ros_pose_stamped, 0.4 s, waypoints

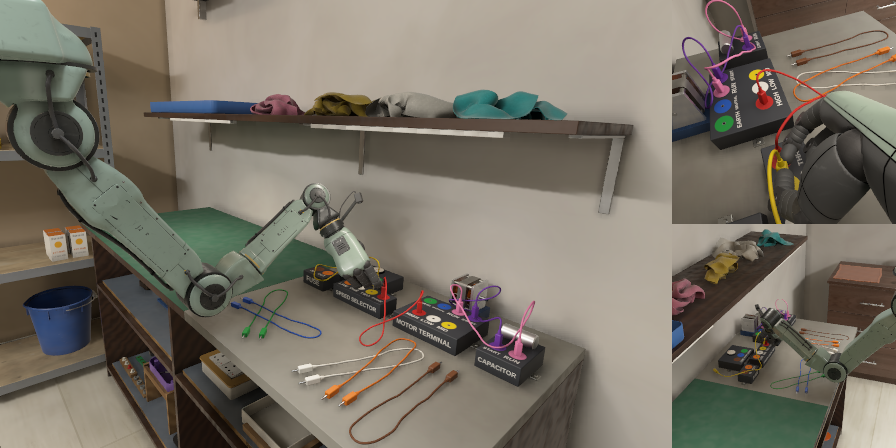R 707 -158 72, 63 -11 -77, -49 -82 -28, 0, tips 22 44 128, 27 69 130, 8 54 75, -14 52 68. Base. Camera -25 -810 468, 65 72 -25, 75 -66 3
pose: {position: {x: 0.7071, y: -0.1579, z: 0.0723}, orientation: {x: -0.895, y: 0.292, z: -0.334, w: 0.048}}
gripper: {position: 0.0000}
thumb: {thumb_x: 0.0222, thumb_y: 0.0442, thumb_z: 0.1282}
index: {index_x: 0.0271, index_y: 0.0694, index_z: 0.1305}
middle: {middle_x: 0.0083, middle_y: 0.0537, middle_z: 0.0754}
ring: {ring_x: -0.0142, ring_y: 0.0520, ring_z: 0.0677}
base: {forward: 0.0000, left: 0.0000, turn_left: 0.000}

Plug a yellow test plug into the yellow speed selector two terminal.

pose: {position: {x: 0.7078, y: -0.1556, z: 0.0729}, orientation: {x: -0.898, y: 0.280, z: -0.338, w: 0.015}}
thumb: {thumb_x: 0.0242, thumb_y: 0.0492, thumb_z: 0.1262}
index: {index_x: 0.0251, index_y: 0.0635, index_z: 0.1275}
middle: {middle_x: 0.0083, middle_y: 0.0535, middle_z: 0.0758}
ring: {ring_x: -0.0142, ring_y: 0.0520, ring_z: 0.0667}
